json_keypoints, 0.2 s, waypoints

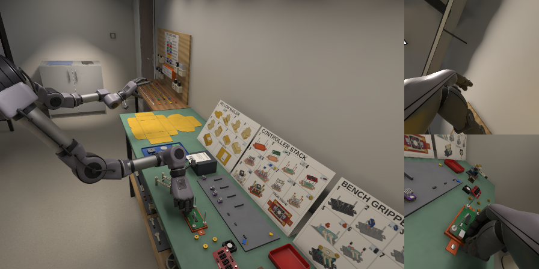R 458 -533 29, -1 1 -100, -40 -92 0, 16, tips 15 31 124, 22 63 125, 5 62 125, -11 39 63, -27 38 56. L 817 218 288, 97 4 -23, -23 26 -94, 96, tips 15 12 123, 26 -105 124, 5 -106 125, -16 -106 122, -40 -102 103. Base. Camera -76 -1029 727, 69 57 -44, 66 -75 7
{"right": {"points": [459.1, -534.0, 149.0, 464.9, -516.5, 29.0, 450.6, -549.7, 28.9], "thumb": [15.0, 31.3, 124.5], "index": [21.8, 62.5, 125.4], "middle": [5.0, 62.3, 125.3], "ring": [-11.3, 39.3, 62.7], "little": [-27.3, 38.5, 55.5]}, "left": {"points": [700.2, 213.1, 315.4, 803.9, 232.6, 233.9, 830.3, 202.5, 342.8], "thumb": [15.1, 12.0, 123.1], "index": [25.9, -105.5, 124.4], "middle": [5.0, -106.2, 125.3], "ring": [-16.1, -106.3, 121.7], "little": [-39.7, -102.1, 103.2]}, "base": [0.0, 0.0, 0.000]}

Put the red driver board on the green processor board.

{"right": {"points": [459.1, -534.0, 149.0, 465.0, -516.5, 29.1, 450.6, -549.7, 29.0], "thumb": [15.1, 31.5, 124.6], "index": [21.5, 62.7, 125.4], "middle": [5.0, 62.0, 125.4], "ring": [-11.4, 39.6, 65.9], "little": [-27.3, 37.5, 59.5]}, "left": {"thumb": [15.0, 12.0, 123.1], "index": [25.9, -105.4, 124.4]}, "base": [-0.1, 0.0, 0.000]}
